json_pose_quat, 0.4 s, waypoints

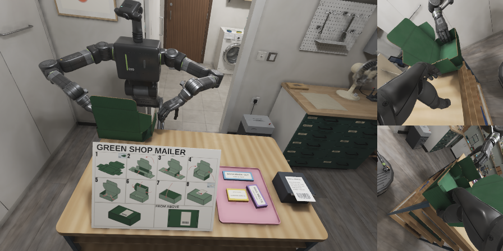R 489 -123 884, 22 4 -97, -14 99 0, 6, tips 15 49 122, 21 71 124, 4 68 124, -12 68 120, -27 74 109. L 475 235 958, 6 -10 -99, -36 93 -12, 70, tips 15 -4 125, 21 -89 126, 4 -89 125, -13 -90 122, -28 -92 108. Base. Camera 1321 270 1564, -79 8 -61, 2 99 10
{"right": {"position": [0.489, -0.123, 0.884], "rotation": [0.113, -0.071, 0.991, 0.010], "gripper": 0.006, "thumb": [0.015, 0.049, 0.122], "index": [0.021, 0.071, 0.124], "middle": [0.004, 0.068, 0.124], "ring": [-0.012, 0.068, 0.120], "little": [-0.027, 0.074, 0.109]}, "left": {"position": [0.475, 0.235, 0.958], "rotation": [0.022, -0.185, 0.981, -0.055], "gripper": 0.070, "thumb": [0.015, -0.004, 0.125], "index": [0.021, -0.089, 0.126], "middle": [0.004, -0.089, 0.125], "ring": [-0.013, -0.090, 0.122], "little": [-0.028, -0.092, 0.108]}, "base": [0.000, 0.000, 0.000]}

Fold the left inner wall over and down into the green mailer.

{"right": {"rotation": [0.111, -0.065, 0.992, 0.007], "gripper": 0.000, "thumb": [0.017, 0.062, 0.117], "index": [0.021, 0.062, 0.122], "middle": [0.004, 0.065, 0.123], "ring": [-0.012, 0.069, 0.120]}, "left": {"position": [0.477, 0.221, 0.965], "rotation": [0.090, -0.057, 0.994, -0.013], "gripper": 0.071, "thumb": [0.015, -0.005, 0.125], "index": [0.021, -0.090, 0.126]}, "base": [-0.001, 0.000, 0.000]}
